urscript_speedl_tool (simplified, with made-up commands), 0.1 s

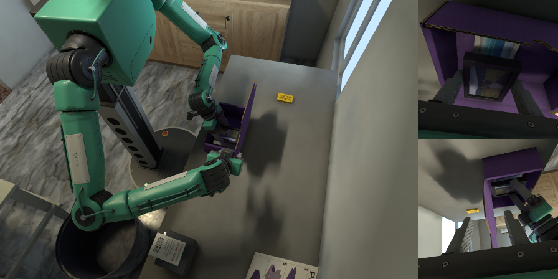R 12 778 406, 24 69 68, -94 0 33, 51. L -13 910 584, 41 90 -13, 31 0 95, 76. Base. Camera 1812, -7 85 52, 100 9 0

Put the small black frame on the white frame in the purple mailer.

right: speedl(in_tool([0.000, 0.000, 0.000, 0.00, 0.00, 0.00]), a=5)
right: rq_move(138)
left: speedl(in_tool([0.046, 0.000, 0.109, 0.00, 0.00, 0.00]), a=5)
left: rq_move(94)
set_base([0.000, 0.000, 0.00])
